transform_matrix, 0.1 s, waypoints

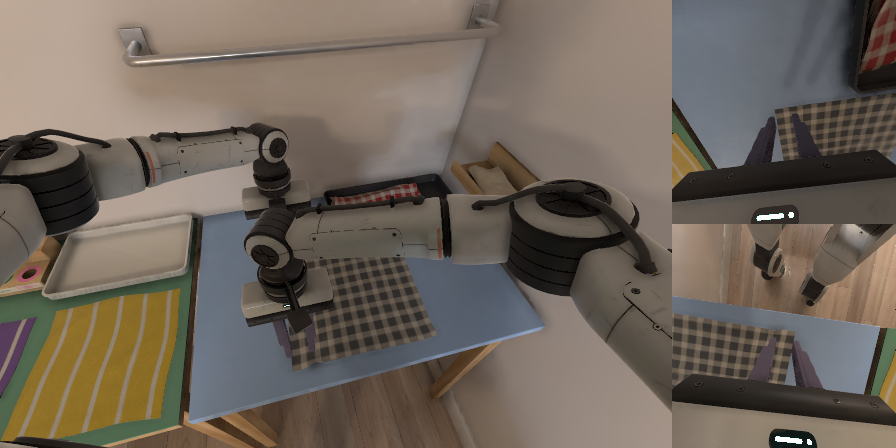R 333 104 46, -16 -7 -99, -37 93 0, 30. L 537 179 46, -16 -6 -98, 37 -93 0, 31. Base. Head 8 48. Camera 148 11 593, 66 9 -74, 14 -99 0
right matrix: -0.916 -0.369 -0.157 0.333 -0.363 0.930 -0.067 0.104 0.171 -0.004 -0.985 0.046; gripper: 0.030
left matrix: 0.916 0.366 -0.164 0.537 0.360 -0.931 -0.063 0.179 -0.176 -0.001 -0.984 0.046; gripper: 0.031
base: 0.000 0.000 0.000
head: 0.140 0.839

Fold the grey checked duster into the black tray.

right matrix: -0.919 -0.362 -0.153 0.329 -0.356 0.932 -0.068 0.104 0.167 -0.008 -0.986 0.032
left matrix: 0.919 0.361 -0.160 0.535 0.356 -0.932 -0.062 0.178 -0.172 0.000 -0.985 0.032
head: 0.137 0.833
